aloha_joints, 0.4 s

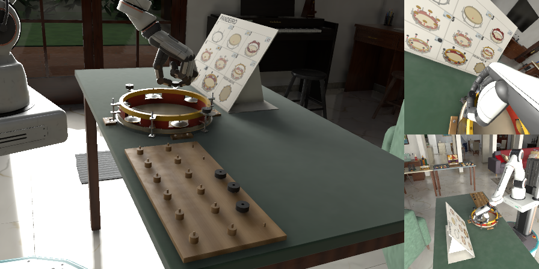R joints -19 25 114 -72 40 98, 639 99 55, 1 1 -100, 79 -61 0, 7, tips 24 45 154, 25 85 156, 9 62 97, -14 57 86, -30 57 78. Torso joints 489. Base. Camera -146 -936 426, 61 69 -38, 76 -64 6
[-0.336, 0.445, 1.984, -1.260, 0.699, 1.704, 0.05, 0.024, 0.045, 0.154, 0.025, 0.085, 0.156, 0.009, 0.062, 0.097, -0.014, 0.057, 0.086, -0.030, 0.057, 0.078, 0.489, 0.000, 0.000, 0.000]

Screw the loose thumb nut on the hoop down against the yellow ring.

[-0.402, 0.677, 1.591, -1.067, 1.417, 1.838, 0.00, 0.025, 0.053, 0.151, 0.027, 0.077, 0.152, 0.009, 0.063, 0.090, -0.015, 0.059, 0.081, -0.030, 0.059, 0.073, 0.489, 0.000, 0.000, 0.000]
